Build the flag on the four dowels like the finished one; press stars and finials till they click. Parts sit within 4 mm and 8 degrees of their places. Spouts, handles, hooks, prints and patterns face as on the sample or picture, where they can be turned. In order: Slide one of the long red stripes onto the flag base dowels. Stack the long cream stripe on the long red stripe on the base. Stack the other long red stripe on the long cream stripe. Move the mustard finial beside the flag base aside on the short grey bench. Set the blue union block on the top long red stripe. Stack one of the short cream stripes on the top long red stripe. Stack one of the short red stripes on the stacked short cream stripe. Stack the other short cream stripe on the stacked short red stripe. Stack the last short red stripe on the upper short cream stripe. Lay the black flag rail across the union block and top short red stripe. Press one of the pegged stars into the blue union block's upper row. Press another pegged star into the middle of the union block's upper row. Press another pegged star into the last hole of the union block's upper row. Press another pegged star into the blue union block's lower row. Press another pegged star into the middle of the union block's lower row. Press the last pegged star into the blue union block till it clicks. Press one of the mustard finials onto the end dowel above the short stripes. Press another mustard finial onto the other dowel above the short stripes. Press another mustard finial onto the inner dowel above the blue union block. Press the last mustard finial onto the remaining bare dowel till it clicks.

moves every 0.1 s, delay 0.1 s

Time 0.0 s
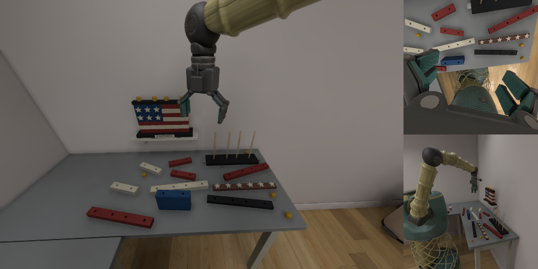C532 R501548351500600500593500462112e587470268 E522532

hold
R500498500
R500494500e500494500
R500488500e500487500
R500482500e500481500
R500478500e500479500
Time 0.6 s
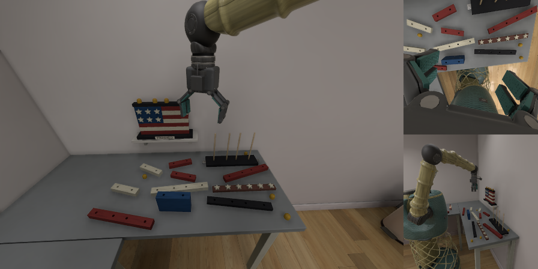C532 R501547351500600500593500462112e587471268 E522532

R500474500e500478499
R500475500e500478499
R499477500e500478500
R499478500e499478500
R500478500e500479499
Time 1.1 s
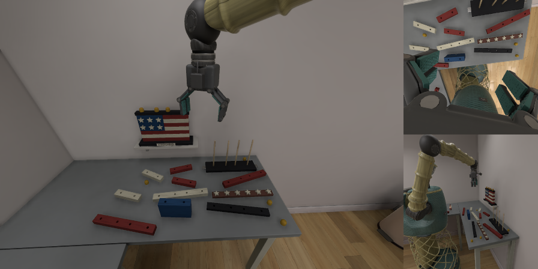C532 R501546351500600500593500462112e587471268 E522532

R500480499e500480500
R500481499e500480500
R500480500e500479500
R499479500e500479500
R499479500e500479500
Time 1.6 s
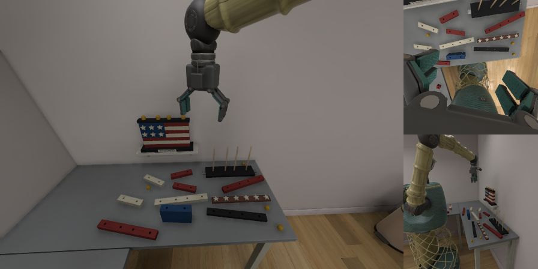C532 R501546351500600500593500462112e587470267 E522532

R500479500e500479500
R500480500e500479500
R500480500e500479500
R500479500e500479500
R500480500e500480501
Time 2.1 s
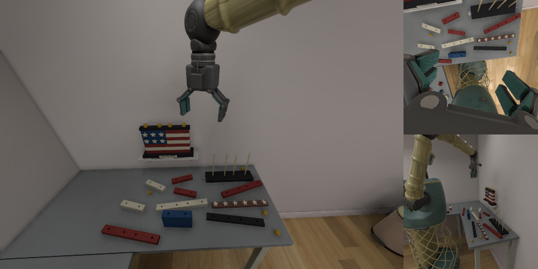C532 R501546351500600500593500462112e586470267 E522532

R500486500e501481502
R500492500e501487502
hold
hold
hold
